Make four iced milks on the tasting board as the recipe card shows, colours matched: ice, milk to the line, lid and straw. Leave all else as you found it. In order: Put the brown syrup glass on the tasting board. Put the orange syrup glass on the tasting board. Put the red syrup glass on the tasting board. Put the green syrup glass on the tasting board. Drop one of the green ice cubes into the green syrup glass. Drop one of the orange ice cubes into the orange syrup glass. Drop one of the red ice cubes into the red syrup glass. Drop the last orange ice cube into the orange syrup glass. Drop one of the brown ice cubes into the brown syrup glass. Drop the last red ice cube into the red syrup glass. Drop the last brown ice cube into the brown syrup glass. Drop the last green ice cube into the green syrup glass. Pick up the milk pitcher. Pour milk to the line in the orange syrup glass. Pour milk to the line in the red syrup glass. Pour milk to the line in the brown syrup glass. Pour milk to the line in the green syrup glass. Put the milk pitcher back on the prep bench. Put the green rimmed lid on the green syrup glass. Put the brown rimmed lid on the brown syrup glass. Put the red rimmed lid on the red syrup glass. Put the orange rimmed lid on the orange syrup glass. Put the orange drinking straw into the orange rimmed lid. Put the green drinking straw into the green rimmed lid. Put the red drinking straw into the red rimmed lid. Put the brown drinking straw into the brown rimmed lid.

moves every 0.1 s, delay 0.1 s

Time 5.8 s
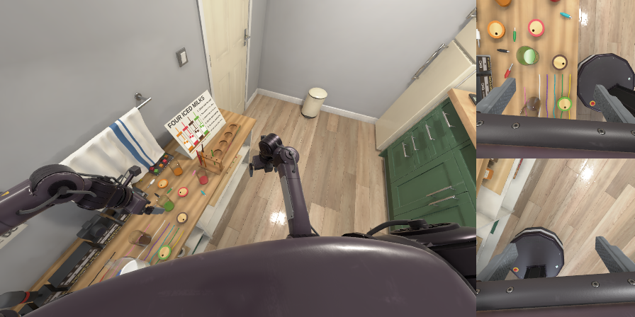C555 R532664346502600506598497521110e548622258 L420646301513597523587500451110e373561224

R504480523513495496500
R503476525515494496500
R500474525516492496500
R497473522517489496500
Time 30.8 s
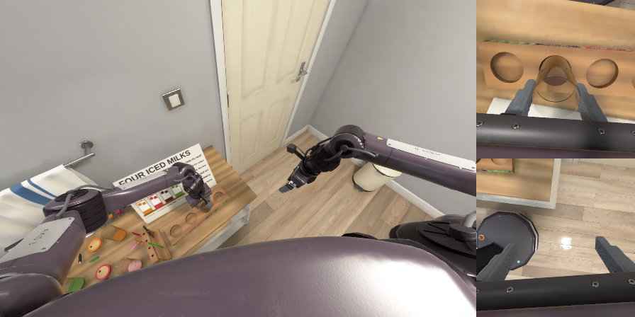C555 R554647326480597516563500577110e626561272 L457699319500600500424500435056e410592274

hold
hold
hold
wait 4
L499487499
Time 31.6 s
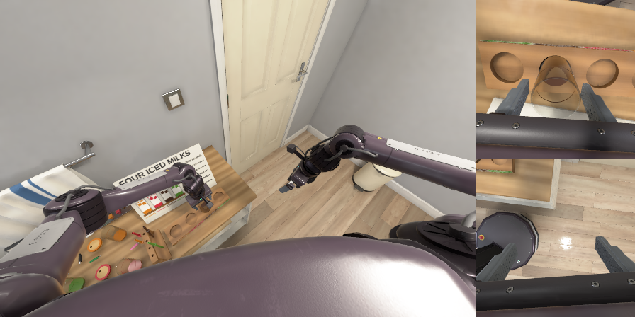C555 R554647326480597516563500577110e626561272 L457699319500600500424500435072e410592274

L499473499
L499462499
L498457498
L491456496500498500500
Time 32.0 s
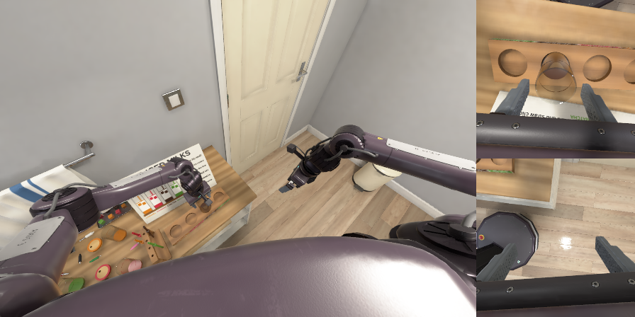C555 R554647326480597516563500577110e626561272 L457689319500600500424500435072e406588274

L481459493500495500504
L467474488500491500500e473483485
L454490483499487500503
L448498482499485500500
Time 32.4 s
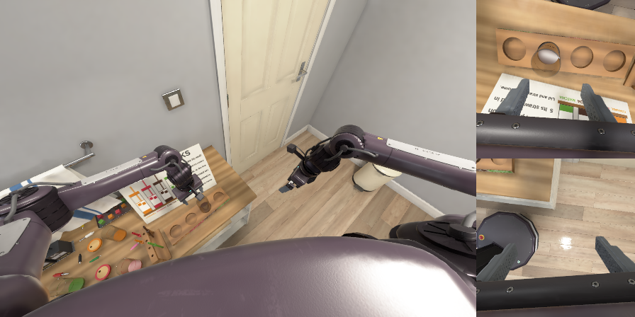C555 R554647326480597516563500577110e626561272 L449673316500600501429501429076e396581270

L447500482500484500500
L448500482500485500500
L448500481500485500500
L448500482500485500505
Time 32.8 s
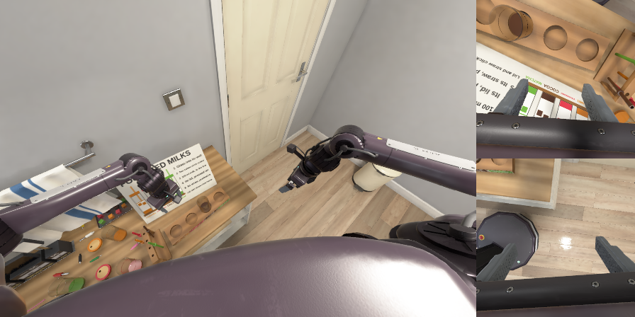C555 R554647326480597516563500577110e626561272 L427673309500600500448500415075e384576255

L449500482500485500503
L448499483500485500500
L448500482500485500505
L449501482500485500500
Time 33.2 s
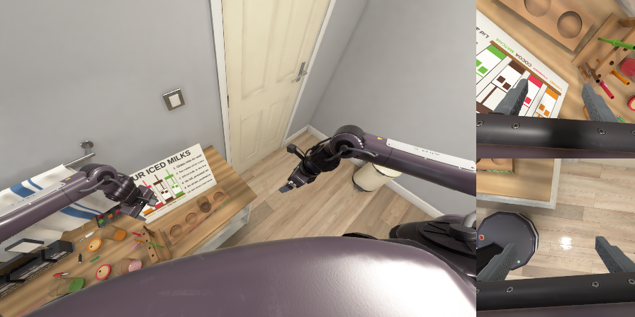C555 R554647326480597516563500577110e626561272 L404673301500600500469500405075e376570241

L449501483500485500503
L449505483500485500500
L450509482500485500504
L451514483500485500500
